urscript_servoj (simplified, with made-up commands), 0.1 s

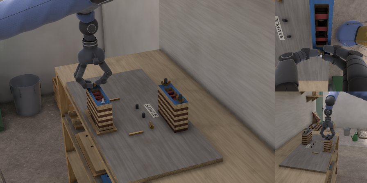R joints 114 25 -117 123 -65 9 9, 613 -57 156, 1 0 -100, -100 7 -1, 11, tips 0 -18 158, 15 15 159, -15 17 159. Torso joints 738. Base. Camera 200 -1721 1025, 30 83 -47, 93 -36 -3
servoj([1.9868, 0.4406, -2.0454, 2.1457, -1.1319, 0.1530, 0.1550])
rq_move(236)
set_thumb([0.000, -0.018, 0.158])
set_index([0.015, 0.015, 0.159])
set_middle([-0.015, 0.017, 0.159])
set_torso([0.738])
set_base([0.000, 0.000, 0.0000])

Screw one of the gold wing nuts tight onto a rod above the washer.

servoj([1.9790, 0.4446, -2.0346, 2.1485, -1.1421, 0.1502, 0.3306])
rq_move(238)
set_thumb([0.000, -0.017, 0.157])
set_middle([-0.015, 0.015, 0.159])
set_base([0.000, 0.000, -0.0001])
